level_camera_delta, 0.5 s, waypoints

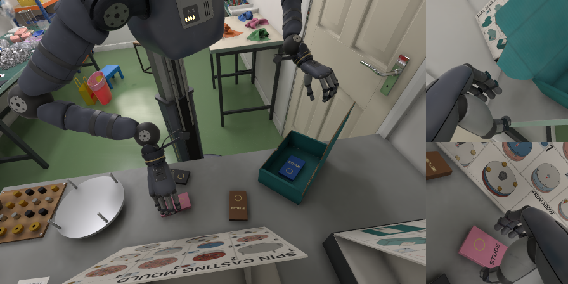R -176 588 334, 0 100 0, 32 0 -95, 66, tips 15 6 124, 21 87 126, 4 87 125, -13 88 122, -27 90 109. L 350 460 644, 21 91 -37, -45 42 78, 39, tips 15 -20 124, 21 -74 126, 5 -74 125, -12 -74 121, -27 -77 110. Base. Camera 634, -6 71 70, 100 9 0

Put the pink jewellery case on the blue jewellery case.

R500523499500500500488t500507500i500493500m500493500r500494500l500493500 L500500500500500500501t500499500i500500500m500499500r500500500l500499500 B500500500
